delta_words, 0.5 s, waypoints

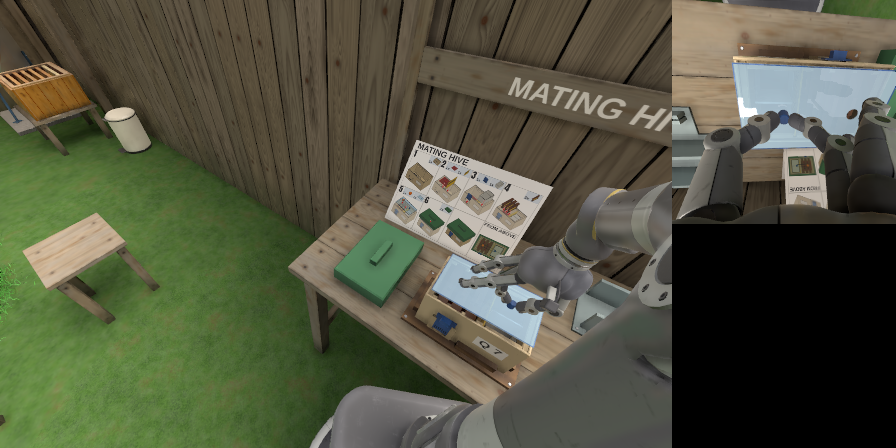R 404 575 301, -6 100 4, -79 -7 61, 10, tips 0 -18 175, 30 108 170, 0 15 177, -30 99 175. Base. Head 9 47. Camera 1566, 0 73 68, 100 0 0

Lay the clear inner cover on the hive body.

R down 6 tipaway 0 close 10t500514494i500501500m500478489r500500500 B500500500 E500499
